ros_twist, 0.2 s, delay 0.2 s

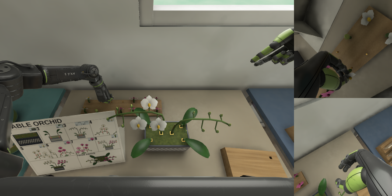R 431 -366 435, -2 55 -83, 44 -74 -50, 25, tips 15 27 124, 23 67 125, 6 67 125, -10 40 66, -21 39 60. L 541 237 80, 51 -26 -82, 85 -1 53, 0, tips 15 -40 124, 24 -55 125, 6 -55 125, -10 -41 61, -22 -40 56. Base. Head 0 54. Camera 96 -1 684, 58 0 -81, 0 -100 0

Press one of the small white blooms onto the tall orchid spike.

right_twist: {linear: {x: 0.000, y: 0.000, z: 0.000}, angular: {x: 0.00, y: 0.00, z: 0.00}}
right_gripper: {position: 0.025}
right_thumb: {thumb_x: 0.000, thumb_y: 0.000, thumb_z: 0.000}
right_index: {index_x: 0.000, index_y: 0.000, index_z: 0.000}
right_middle: {middle_x: 0.000, middle_y: 0.000, middle_z: 0.000}
right_ring: {ring_x: 0.000, ring_y: 0.000, ring_z: 0.000}
right_little: {little_x: 0.000, little_y: 0.000, little_z: 0.000}
left_twist: {linear: {x: -0.049, y: -0.024, z: 0.142}, angular: {x: 0.00, y: 0.01, z: -0.44}}
left_gripper: {position: 0.000}
left_thumb: {thumb_x: 0.000, thumb_y: 0.000, thumb_z: 0.000}
left_index: {index_x: 0.000, index_y: 0.000, index_z: 0.000}
left_middle: {middle_x: 0.000, middle_y: 0.000, middle_z: 0.000}
left_ring: {ring_x: 0.000, ring_y: 0.000, ring_z: 0.000}
left_little: {little_x: 0.000, little_y: 0.000, little_z: 0.000}
cmd_vel: {linear: {x: 0.000, y: 0.000}, angular: {z: 0.00}}
head: {pan: 0.00, tilt: 0.00}
